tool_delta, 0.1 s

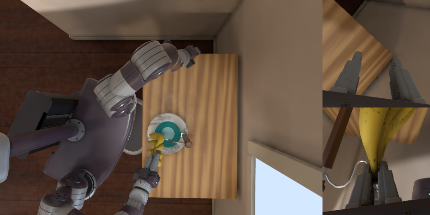R -59 1089 -213, 32 59 74, -92 38 9, 13. L 105 1166 230, 40 87 28, 72 -49 49, 44. Base. Camera 2172, -3 100 -1, 100 3 0

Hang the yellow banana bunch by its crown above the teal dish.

R466517519499499501497 L500500500500500500500 B500500500
